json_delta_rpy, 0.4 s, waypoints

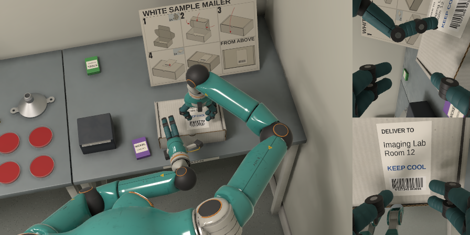R 503 -276 125, 1 0 -100, -6 -100 0, 45, tips 0 -32 145, 12 31 147, -12 29 147. L 461 -175 153, 95 5 -31, -31 -13 -94, 50, tips 0 34 146, 12 -33 147, -12 -33 147. Base. Camera -409 -134 1659, 51 -4 -86, -16 -98 -6

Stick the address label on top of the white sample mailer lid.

{"right": {"position": {"x": 20.2, "y": -52.9, "z": 45.9}, "rotation": {"roll": 0.6, "pitch": 0.1, "yaw": -0.2}, "grip": 0.40, "thumb": {"thumb_x": 0.0, "thumb_y": -2.7, "thumb_z": -0.1}, "index": {"index_x": 0.0, "index_y": 2.6, "index_z": 0.0}, "middle": {"middle_x": 0.0, "middle_y": 4.3, "middle_z": -0.1}}, "left": {"position": {"x": -0.1, "y": -0.2, "z": 39.3}, "grip": 0.40, "thumb": {"thumb_x": 0.0, "thumb_y": 0.1, "thumb_z": 0.0}, "index": {"index_x": 0.0, "index_y": -0.1, "index_z": -0.1}, "middle": {"middle_x": 0.0, "middle_y": -0.1, "middle_z": -0.1}}}
